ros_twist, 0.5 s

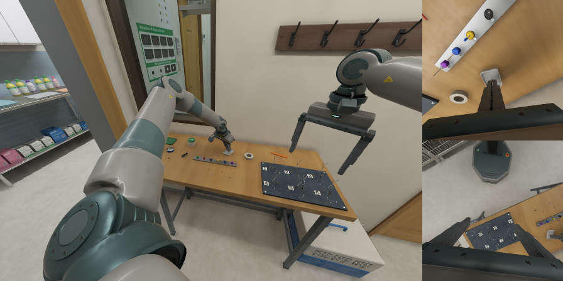R 594 99 314, 0 0 -100, 0 100 0, 128. L 728 557 30, 43 0 -91, 0 100 0, 2. Camera 117 69 609, 56 62 -55, 74 -68 0

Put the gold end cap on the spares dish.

right_twist: {linear: {x: 0.000, y: 0.000, z: 0.000}, angular: {x: 0.00, y: 0.00, z: 0.00}}
right_gripper: {position: 0.128}
left_twist: {linear: {x: 0.000, y: 0.000, z: -0.007}, angular: {x: 0.00, y: 0.00, z: 0.00}}
left_gripper: {position: 0.001}
